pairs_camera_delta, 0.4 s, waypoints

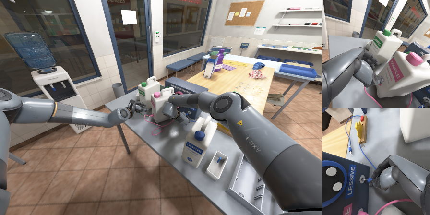R 180 65 785, 33 -15 93, 55 83 -6, 4, tips 20 31 125, 24 50 122, 6 53 121, -13 40 67. L -108 4 719, 75 13 64, 52 48 -71, 34, tips 18 -21 124, 26 -72 124, 6 -72 124, -13 -40 66. Base. Camera 1475, 0 -77 -63

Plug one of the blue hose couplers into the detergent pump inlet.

R: position x=+6 y=-4 z=-1 rotation rx=-0.1 ry=+0.0 rz=+0.2 grip=-4 thumb thumb_x=+4 thumb_y=+33 thumb_z=-12 index index_x=-1 index_y=-13 index_z=-7 middle middle_x=+0 middle_y=-14 middle_z=-9 ring ring_x=+0 ring_y=+0 ring_z=+0 | L: position x=+0 y=+0 z=+0 grip=+1 thumb thumb_x=+0 thumb_y=+0 thumb_z=+0 index index_x=+0 index_y=-1 index_z=+0 middle middle_x=+0 middle_y=+0 middle_z=+0 ring ring_x=+0 ring_y=+0 ring_z=+0 | base forward=+0 left=+0 turn_left=+0.0
